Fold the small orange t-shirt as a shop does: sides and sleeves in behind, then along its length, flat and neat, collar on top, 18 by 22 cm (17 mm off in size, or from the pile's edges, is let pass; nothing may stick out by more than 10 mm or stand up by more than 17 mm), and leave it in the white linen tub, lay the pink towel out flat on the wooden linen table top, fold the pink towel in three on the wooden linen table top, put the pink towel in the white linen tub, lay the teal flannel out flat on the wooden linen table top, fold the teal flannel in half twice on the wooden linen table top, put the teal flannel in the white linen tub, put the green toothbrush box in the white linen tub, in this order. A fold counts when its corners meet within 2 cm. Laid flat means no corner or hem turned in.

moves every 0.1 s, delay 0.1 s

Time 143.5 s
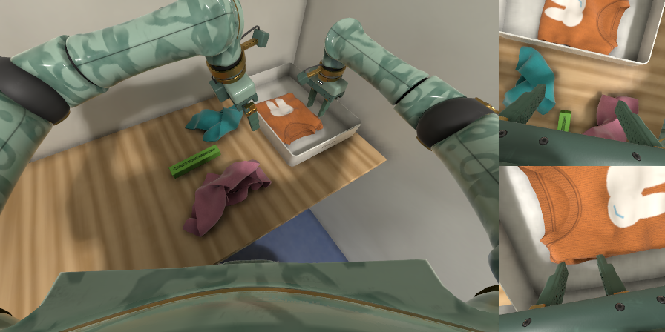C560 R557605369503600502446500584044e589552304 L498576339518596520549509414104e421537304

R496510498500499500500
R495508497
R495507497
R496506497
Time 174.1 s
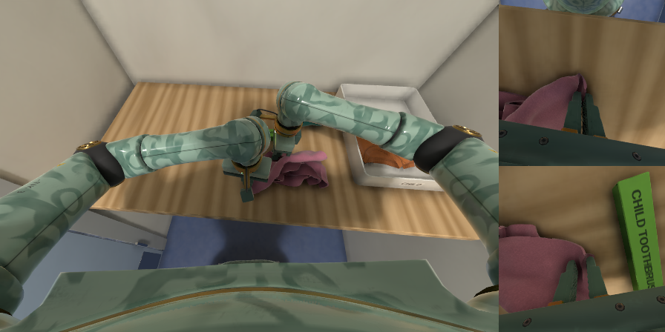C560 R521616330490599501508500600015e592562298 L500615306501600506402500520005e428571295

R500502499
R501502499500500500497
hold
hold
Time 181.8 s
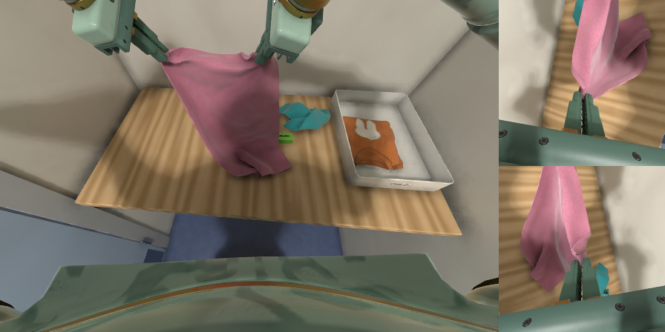C560 R506543339469584545507454589004e591518306 L458543343529586542493546411004e386527285

R500478499e501475493 L501479499e501477495
R500481500e500478494 L500481500e502480496
R500479500e500476494 L500479500e502479496
R500479500e501476494 L500479500e502477496
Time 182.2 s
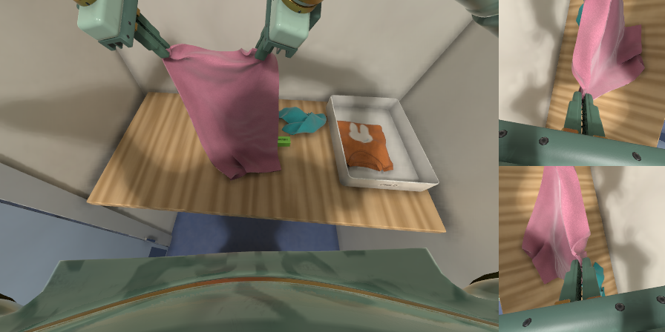C560 R506543342470583546507454588004e592517307 L458543346529586542493546412004e387526287

R500480499e500477494 L500480499e502478496
R500480499e500477494 L500479500e502478496
R500478500e500475494 L500478500e502477496
R501480500e500476495 L500480500e502478496
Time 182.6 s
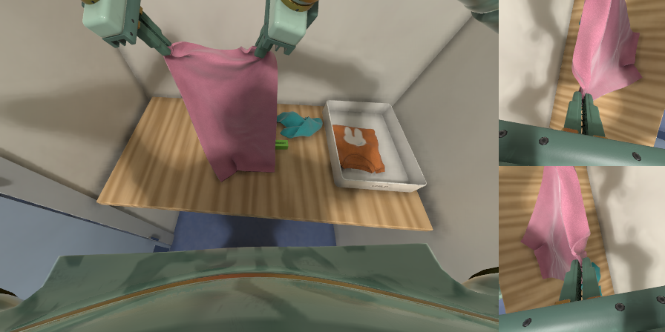C560 R505544346469583546507454588004e592515307 L458544350529586542493546412004e388525288

R500484500e501478495 L500484500e501480496
R500490500e501485497 L500490500e500487497
R500496500500500500500e501492498
L499500500499500500500
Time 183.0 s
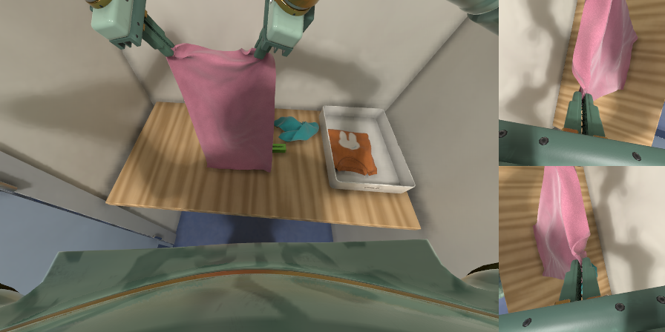C560 R505546348469583546507454588004e591516308 L458546352529586542493546412004e388526290

hold
hold
hold
R500499499500500500500
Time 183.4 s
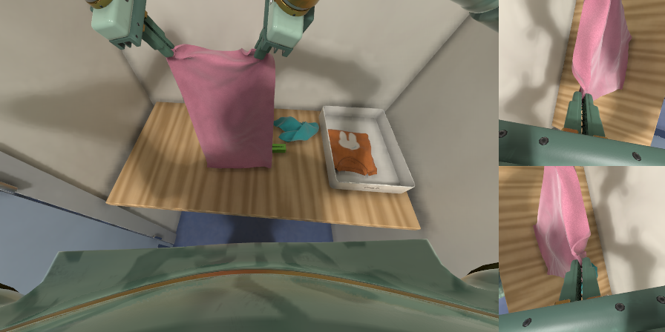C560 R505546348469584546507454589004e592515308 L458546352529586541492545411004e388526289

R500499500
hold
hold
hold
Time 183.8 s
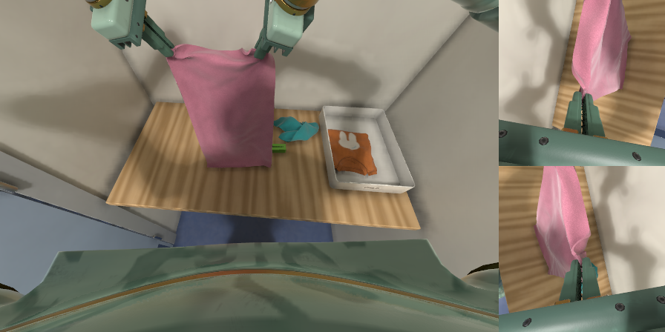C560 R505546348469584545507454589004e592515308 L458546352529586542493545411004e388526289

hold
hold
hold
hold
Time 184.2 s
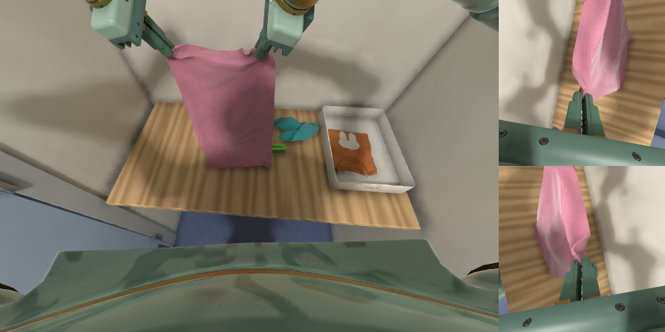C560 R505546348469584545507454589004e592515308 L458546352529586542493545411004e388526289

hold
hold
hold
hold
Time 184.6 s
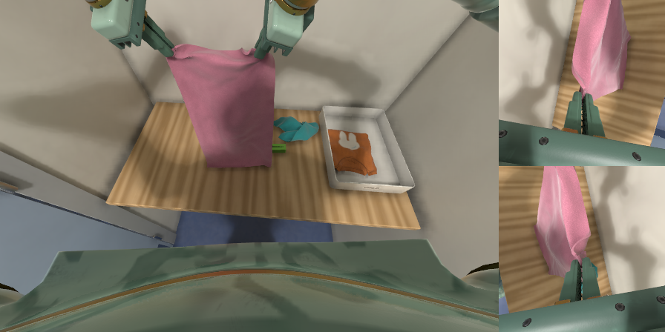C560 R505546348469584545507454589004e592515308 L458546352529586542493545411004e388526289

hold
hold
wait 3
R501495500 L500495500
R501491501501500500500 L500491501501500499500
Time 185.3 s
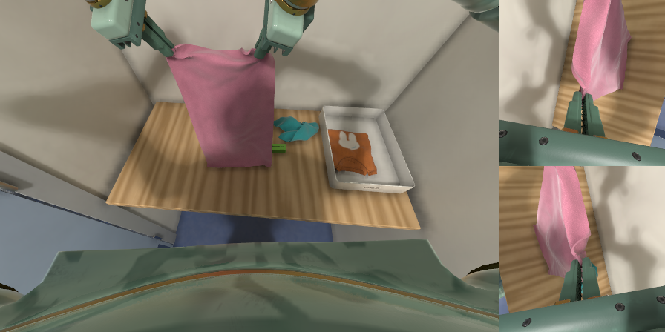C560 R505546348469584545507454589004e592515308 L458546352529586542493545411004e388526289

R500489501 L501489501
R499490501502500500500 L500489501502499500500
R500489503 L500489502502499500500
R500489503502500500500 L500489503502500499500
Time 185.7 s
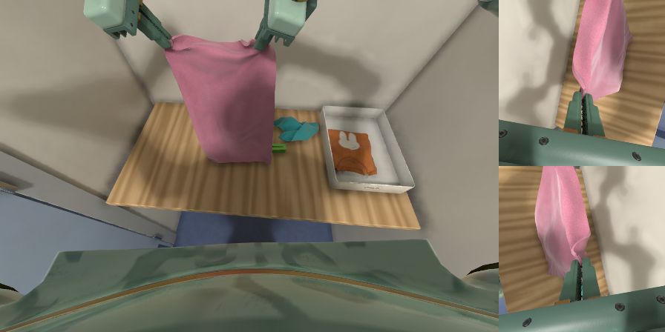C560 R505542349469583547507453588004e591513308 L458542353529585543493547412004e389524290

R500489504 L499488505
R499488505502500500500 L498488506502500499500
R499488507502500500500 L498488506503500500500
R499489507503500500500 L498489507503500500500
